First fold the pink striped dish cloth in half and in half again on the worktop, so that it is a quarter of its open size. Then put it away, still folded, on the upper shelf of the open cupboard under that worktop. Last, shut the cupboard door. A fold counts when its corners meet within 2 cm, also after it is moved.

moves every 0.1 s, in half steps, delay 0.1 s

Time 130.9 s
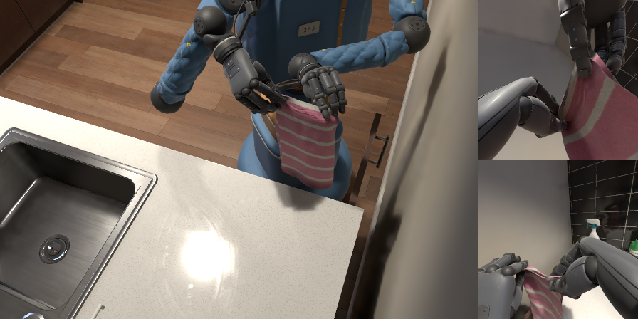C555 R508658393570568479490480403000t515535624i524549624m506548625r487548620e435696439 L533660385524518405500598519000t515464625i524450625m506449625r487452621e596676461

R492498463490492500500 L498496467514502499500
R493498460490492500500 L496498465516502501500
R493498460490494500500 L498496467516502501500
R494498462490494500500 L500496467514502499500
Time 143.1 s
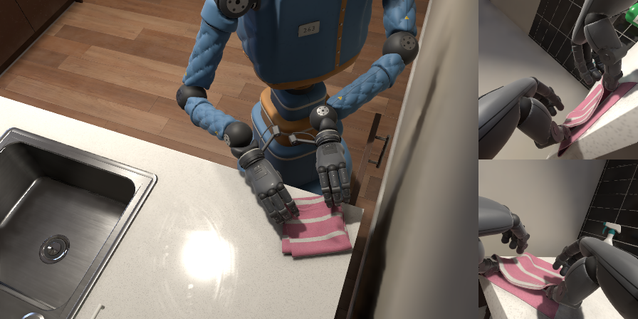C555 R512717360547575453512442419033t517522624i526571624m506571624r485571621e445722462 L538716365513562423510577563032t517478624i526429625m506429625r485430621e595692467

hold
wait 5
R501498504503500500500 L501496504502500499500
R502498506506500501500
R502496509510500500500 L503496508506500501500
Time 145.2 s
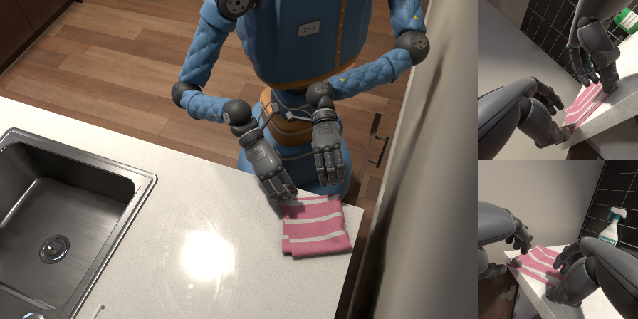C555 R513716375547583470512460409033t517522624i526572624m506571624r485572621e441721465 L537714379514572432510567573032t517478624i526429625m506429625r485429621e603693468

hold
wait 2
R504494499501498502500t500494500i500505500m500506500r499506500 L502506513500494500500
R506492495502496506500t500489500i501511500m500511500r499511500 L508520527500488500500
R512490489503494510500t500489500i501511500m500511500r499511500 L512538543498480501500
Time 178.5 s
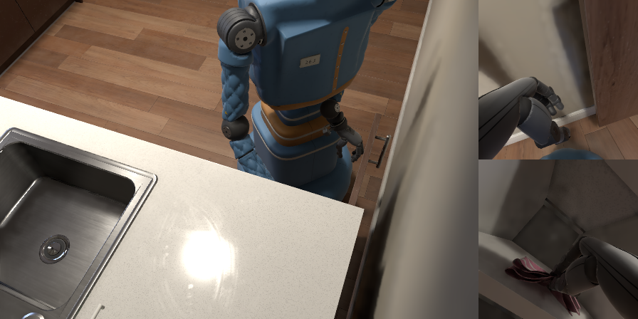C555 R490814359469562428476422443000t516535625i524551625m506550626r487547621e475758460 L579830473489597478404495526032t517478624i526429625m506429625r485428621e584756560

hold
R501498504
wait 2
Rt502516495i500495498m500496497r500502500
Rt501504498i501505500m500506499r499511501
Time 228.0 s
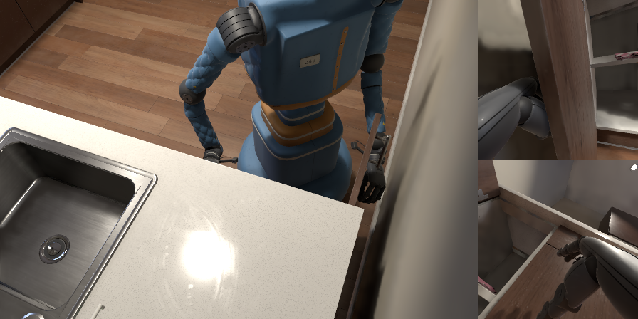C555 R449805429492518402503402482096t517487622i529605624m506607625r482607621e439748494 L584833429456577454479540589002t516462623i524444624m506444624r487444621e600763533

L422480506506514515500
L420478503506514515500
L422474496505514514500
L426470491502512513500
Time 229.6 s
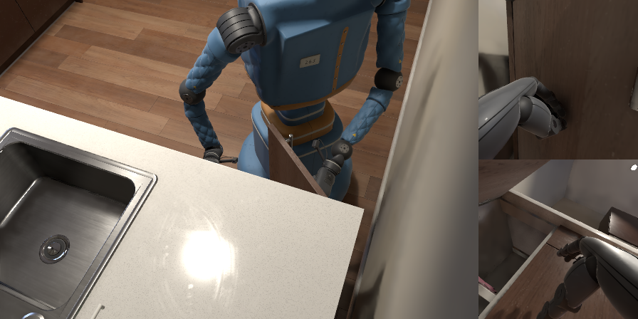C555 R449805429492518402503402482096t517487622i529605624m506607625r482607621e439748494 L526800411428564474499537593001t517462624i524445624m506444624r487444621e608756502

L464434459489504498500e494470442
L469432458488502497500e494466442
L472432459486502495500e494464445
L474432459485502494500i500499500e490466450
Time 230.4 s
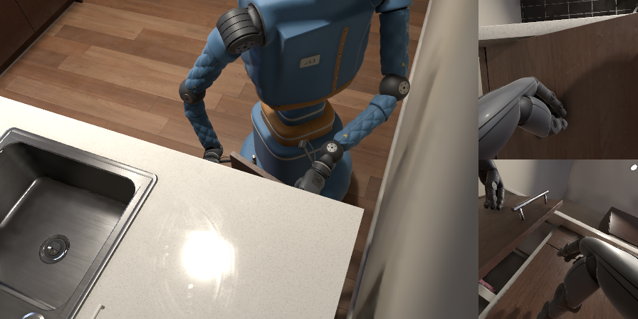C555 R449805429492518402503402482096t517487622i529605624m506607625r482607621e439748494 L513772391432562462505556583002t517463624i524443625m506445624r487444621e605741478

L491442472485498494500i500501500
L492442473486498495500i500501500
L492444473485496496500
L492450473486496495500m500498501e488474477
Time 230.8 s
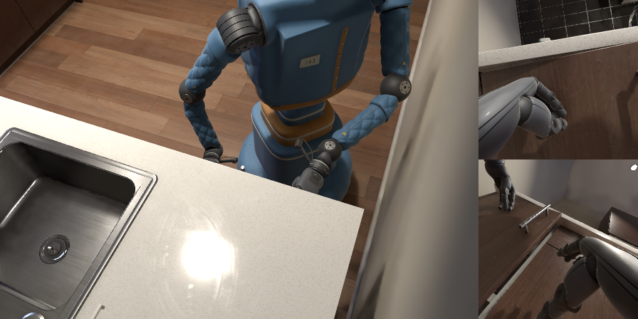C555 R449805429492518402503402482096t517487622i529605624m506607625r482607621e439748494 L511762385434561455506563578002t517463624i524444625m506445624r487444621e604737474

L492458476489498496500m500499500e490466470
L494470479493498498500e489474478
L494484485e483488490
L494492489497500500500e485496496
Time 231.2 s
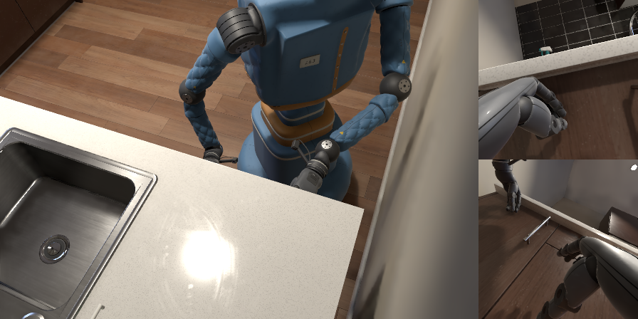C555 R449805429492518402503402482096t517487622i529605624m506607625r482607621e439748494 L510754379437559450506568573002t517463624i524444625m506443624r487444621e602732469

L498496494m500499501e489498498
L499498496e492498499
Lm500495503e493498500
Lr500498501
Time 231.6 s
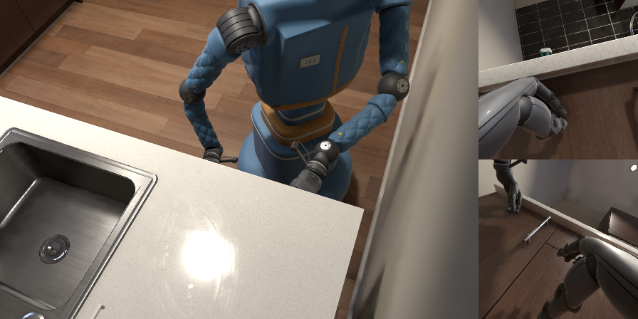C555 R449805430492518402504402482096t517487622i529605624m506607625r482607621e439748494 L509754378437559449506569572000t517463624i524444625m506448623r487445620e600731469

Lm500493503
Lm500492503r500497501
hold
Lm500491503r500497501
Lm500490504r500496501
hold
Lm500489504
Lm500489504
Lm500488504
hold
Lm500488504
Lm500487504r500497501
hold
Lm500487504
Lm500486505r500497501
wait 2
L499496496m500486504
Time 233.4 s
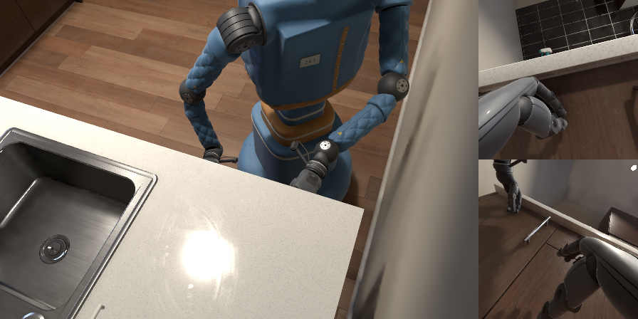C555 R449805430492518402504402482096t517487622i529605624m506607625r482607621e439748494 L509754379437559449506569572001t517463624i524444625m506445624r487443621e600732469

Lm500485504
hold
Lr500498501
Lm500485505
hold
Lr500499500
Lm500485505
Lm500484505
hold
Lr500500501
Lr500500501
Lr500501500
hold
hold
Lr500500499
hold
Lm500483504
hold
hold
Lm500483505
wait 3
Lm500482506
L502498499501500502500t500506500i501494500m500476504r500495500
L508502507501498504500t500511500i501489500m500472503r499491500
L518510517502496509500t500516500i502484500m500466501r499486500e518514511
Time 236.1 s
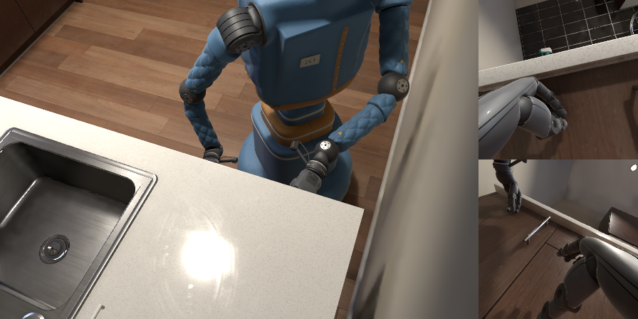C555 R449805429492518402503402482096t517487622i529605624m506607625r482607621e439748494 L509754379437559449505569573004t517464624i524443625m506443625r486442621e600732469

L531520532501494514500t500518500i502483500m500464498r498483500e531526524
L539530546502492519500t500518500i502482500m500463494r498481500
L540536557503492520500t500518500i502482500m500482496r499485501
L543536560503492520500t500518500i502483500m500498500r498483500
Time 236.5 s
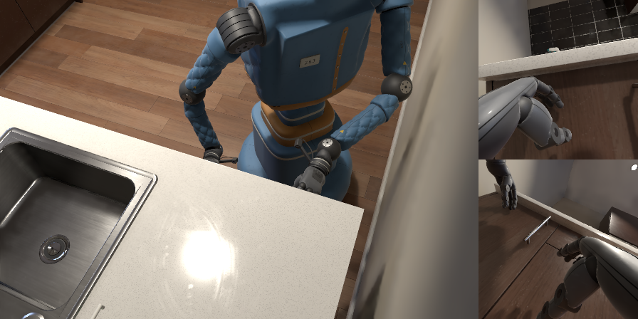C555 R449805429492518402503402482096t517487622i529605624m506607625r482607621e439748494 L516760387433552446493568573061t517486624i527419625m506398622r484419621e607742479

L544536562502490523500t500517500i502483500m500502503r499485500
L542534559502490523500t500518498i502484499m500497503r498482500
L536532555502492519500r499489500
L530526543499494516500i500495499r499492500
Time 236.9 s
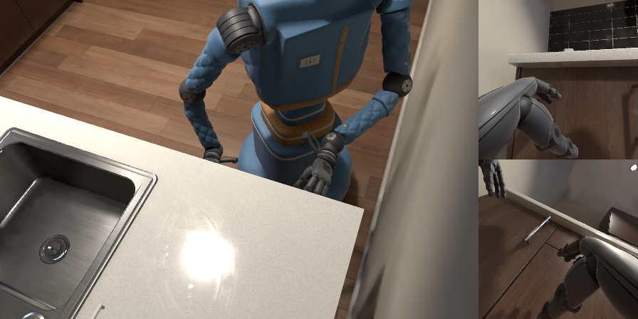C555 R449805429492518402503402482096t517487622i529605624m506607625r482607621e439748494 L525768399430542442477564574096t517509623i529396624m506395625r483398622e613751492

L521518532500496513500
L512508519
L504502509501498502500
hold
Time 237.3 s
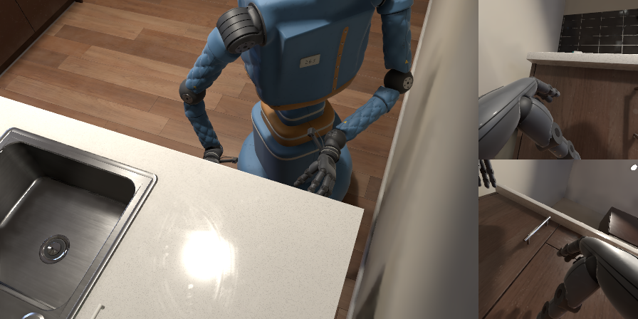C555 R449805429492518402503402482096t517487622i529605624m506607625r482607621e439748494 L529771405429537440471562573096t517513622i529395624m506393625r482393621e615753496

hold
hold
hold
hold
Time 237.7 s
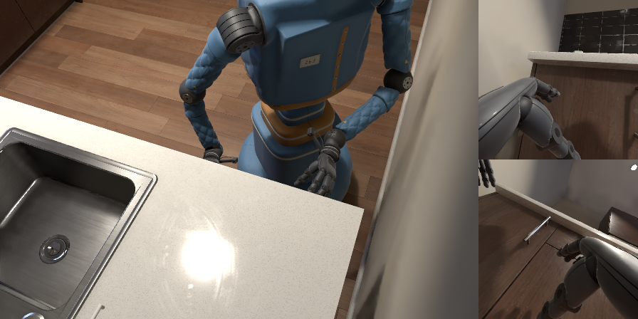C555 R449805429492518402503402482096t517487622i529605624m506607625r482607621e439748494 L529771405429537440470561573096t517513622i529395624m506393625r482393621e615753497

hold
L501496502
hold
hold
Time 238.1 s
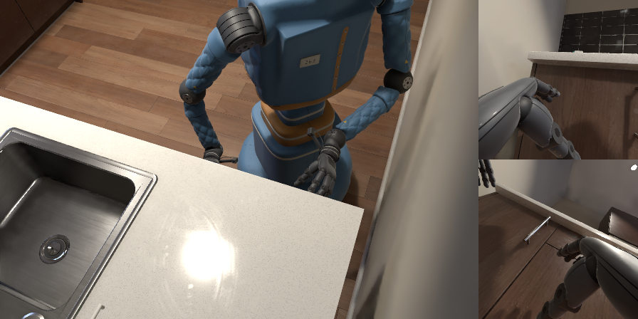C555 R449805429492518402503402482096t517487622i529605624m506607625r482607621e439748494 L528771405429537440470561573096t517513622i529395624m506393625r482393621e615753497

hold
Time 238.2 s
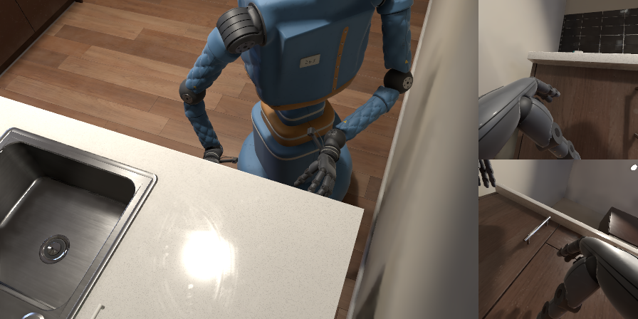C555 R449805429492518402503402482096t517487622i529605624m506607625r482607621e439748494 L529771405429537440470561573096t517513622i529395624m506393625r482393621e615753497

hold
hold
hold
hold
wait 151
done
